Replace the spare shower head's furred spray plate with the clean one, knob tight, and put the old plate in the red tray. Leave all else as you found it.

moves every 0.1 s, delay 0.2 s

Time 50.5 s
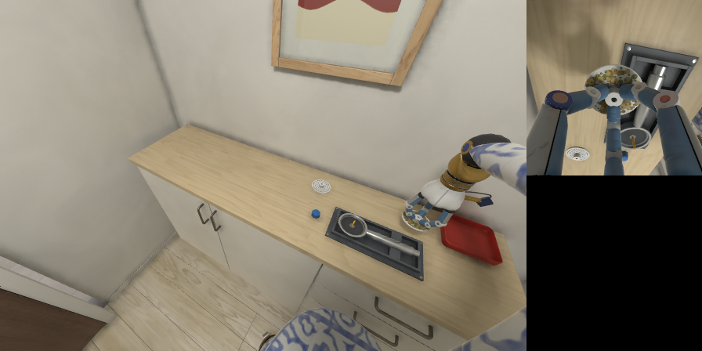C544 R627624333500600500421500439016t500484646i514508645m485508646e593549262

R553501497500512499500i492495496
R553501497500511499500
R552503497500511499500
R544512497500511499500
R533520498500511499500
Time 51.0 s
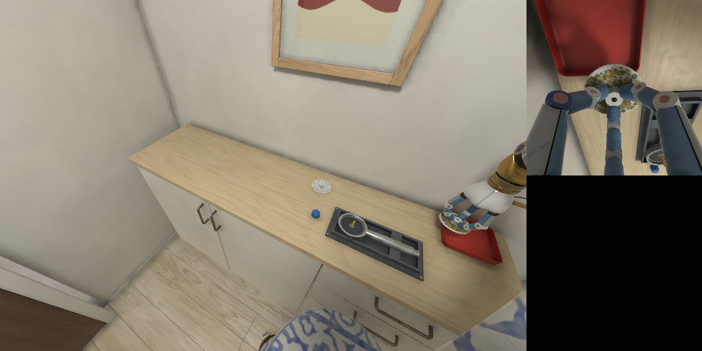C544 R657625332499600500410499457016t500484646i514507645m485508646e607564270

R519520499500512499500
R507517501500511499500
R501509501500506499500t499508496i495497497m508494495
R500503500t500506497i497498499m507495496
R500501500
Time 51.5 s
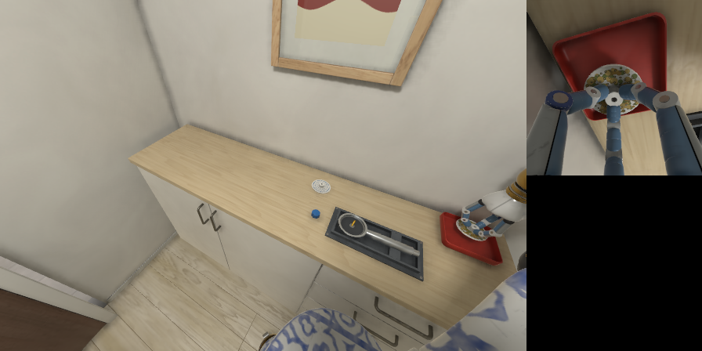C544 R669634331500600500403500477016t500484646i514507645m485508646e611573274

hold
Ri496497498
hold
hold
hold
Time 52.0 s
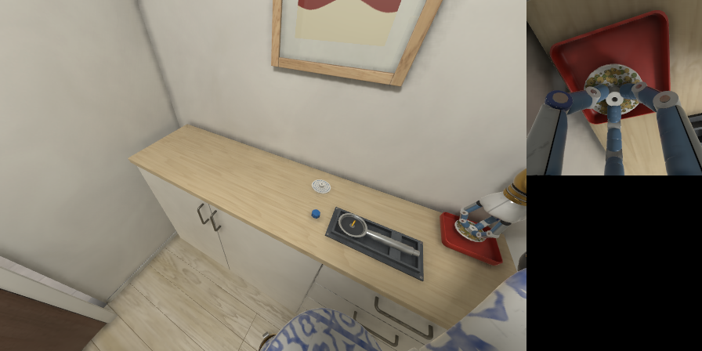C544 R669634331500600500403500477017t500484645i515508646m486508646e611573274

R500501500
R500503500
R500504500
R500504500
R499504499
R499505499
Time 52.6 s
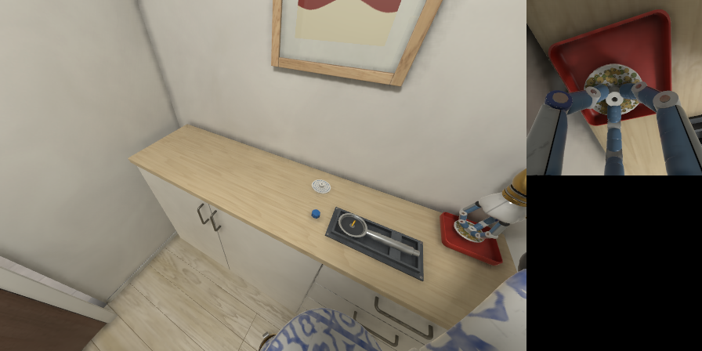C544 R669636331500600500403500477017t500484646i515508646m486508646e612573273

R500504500
R501504500
R500505500
R500505500
R500504500
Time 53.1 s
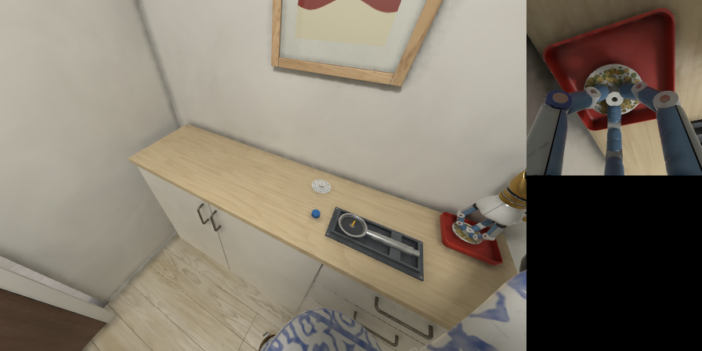C544 R669638331500600500403500477017t500484646i515508646m486508646e612573273

R500504500
R500505500
R500505500i495498497m506493496
R500504500
R500504499
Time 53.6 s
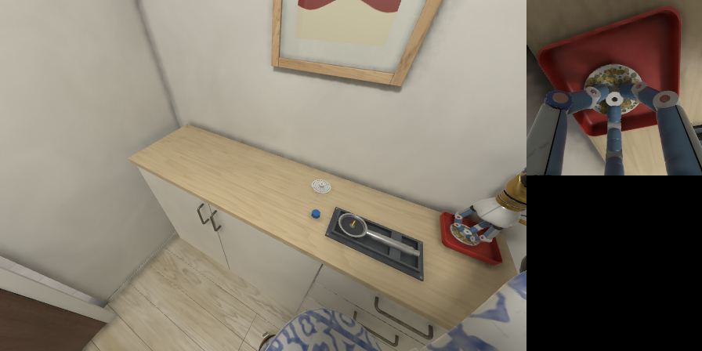C544 R669641331500600500403500477017t500484646i515508646m486508646e612574273

R500504499
R500499500t500507497i494497498m507494496
Rt500508497m508493496
hold
hold
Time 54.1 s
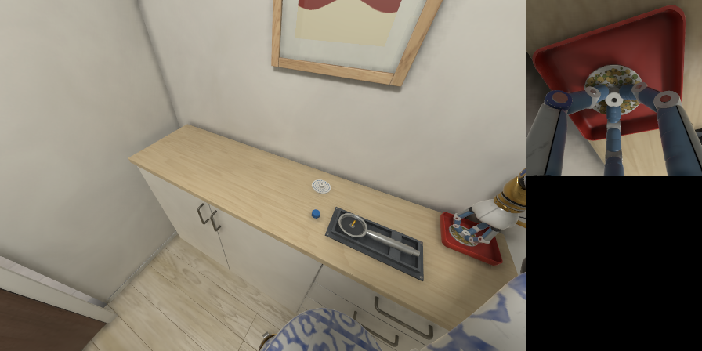C544 R669642331500600500403500477017t500484645i514508645m485508646e612574273

hold
hold
Rt500506497i495496497m507495496
R500500500500499500500t500502499i498499499m503498499
Rt500499500i501500500m499500500
R500500500500499500500t500499500i501501500m499500500
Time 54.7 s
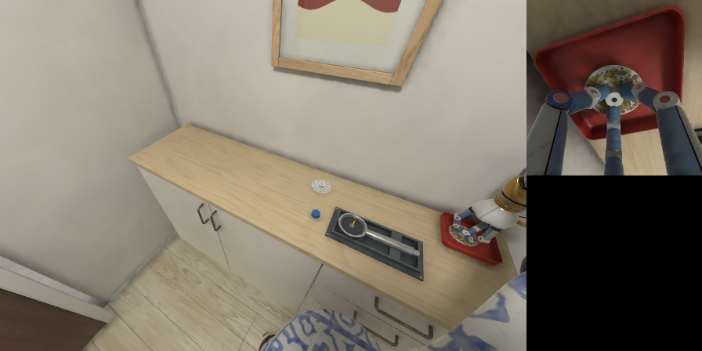C544 R669642331500600500403500477017t500484646i514508646m485508646e612574273

R500500500500498500500t500498500i502501500m498501500
R499499500t500498500i502502500m498501500
R499493500t500495500i505503500m495503500
R499484500t500491500i509505500m492505500
R497473502t500491500i508504500
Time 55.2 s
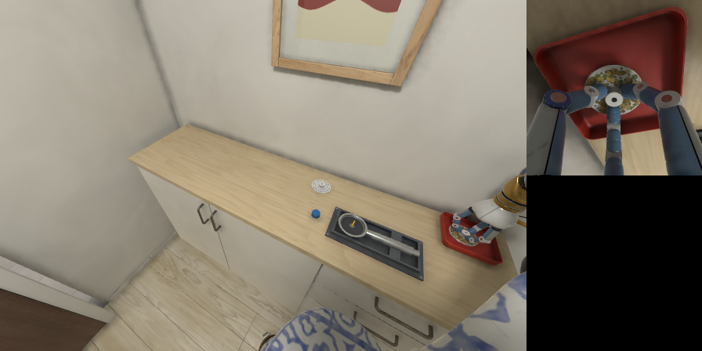C544 R669642331500600500403500475022t500481646i516509646m482509646e612573273

R491466505i506503501
R478471511m498502500
R464479518
R457489522
R455497523
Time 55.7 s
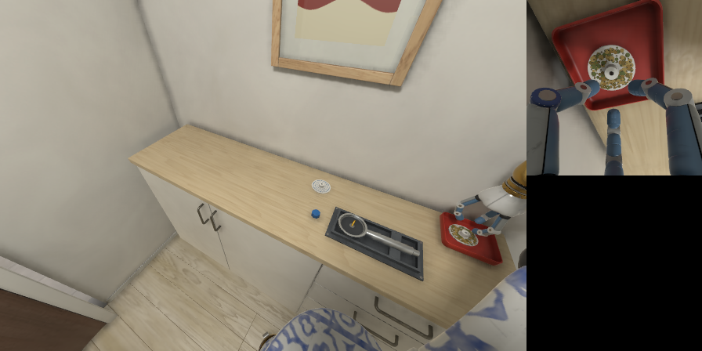C544 R664628333500600500403500475041t500471646i524514646m475514646e608569274

R454500524
R453500524500501500500
R453500524
R454499524
R454499524
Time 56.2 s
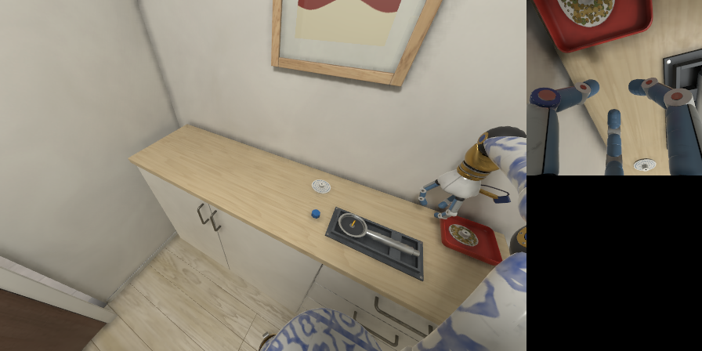C544 R637626347501600500403501475041t500471646i525514647m475514646e596559277

R454500524
R453500524
R454500524501501501500
R455500524
R455500523
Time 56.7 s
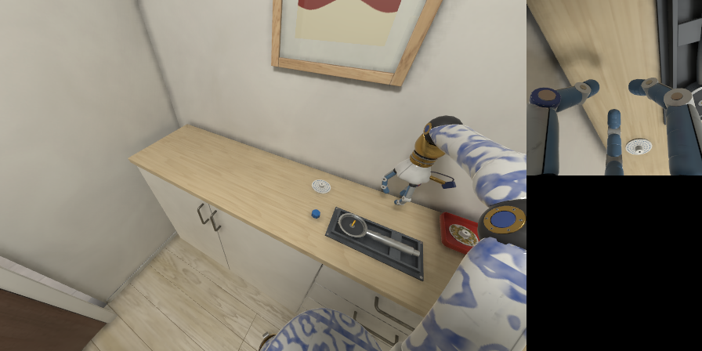C544 R611626361501600500403501476041t500471646i525514647m475514646e586557284

R454500524
R454499524500500500500
R454499524
R455501523
R455502523
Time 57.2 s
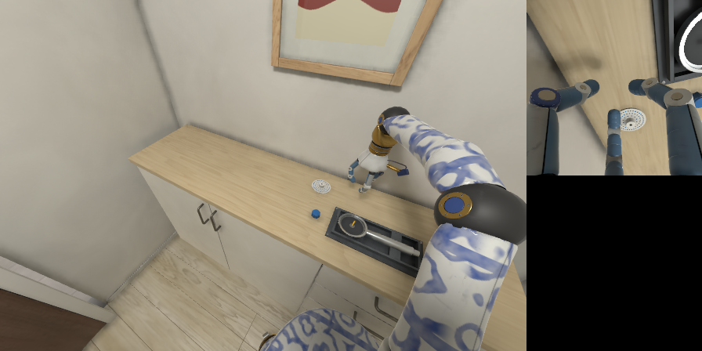C544 R586626374500600500403500476041t500471646i525514647m475514646e576560294

R456505523
R465514518
R476523513500501500500
R488522507
R495516502
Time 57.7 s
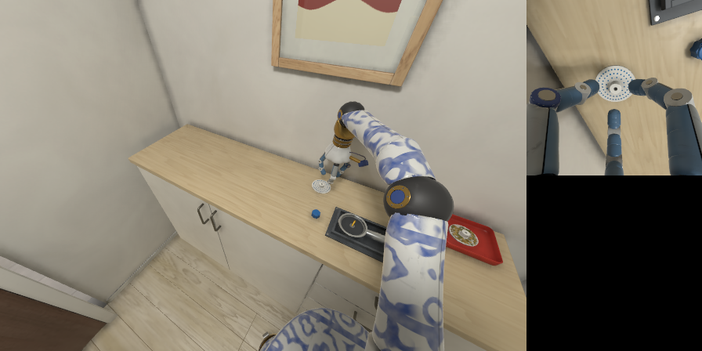C544 R564630385500600500403500477041t500471646i525514647m475514646e566569305

R499509500
R501504500
hold
hold
hold
